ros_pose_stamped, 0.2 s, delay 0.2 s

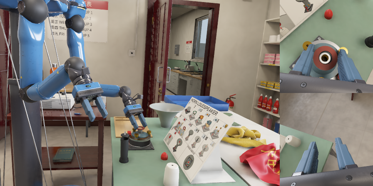R 430 -420 276, 56 -45 -69, -70 -71 -10, 37. L 540 -12 109, 50 -51 -70, -71 -70 0, 49. Base. Camera 641 -1115 493, -10 98 -18, 99 11 5
right_pose: {position: {x: 0.4302, y: -0.4199, z: 0.2758}, orientation: {x: 0.844, y: -0.366, z: 0.377, w: 0.104}}
right_gripper: {position: 0.0371}
left_pose: {position: {x: 0.5404, y: -0.0116, z: 0.1089}, orientation: {x: 0.850, y: -0.356, z: 0.358, w: 0.148}}
left_gripper: {position: 0.0487}
base: {forward: 0.0000, left: 0.0000, turn_left: 0.000}

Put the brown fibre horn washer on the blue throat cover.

right_pose: {position: {x: 0.4301, y: -0.4199, z: 0.2758}, orientation: {x: 0.844, y: -0.366, z: 0.377, w: 0.104}}
left_pose: {position: {x: 0.5408, y: -0.0121, z: 0.1057}, orientation: {x: 0.850, y: -0.358, z: 0.359, w: 0.143}}
left_gripper: {position: 0.0375}
base: {forward: 0.0000, left: 0.0001, turn_left: 0.000}
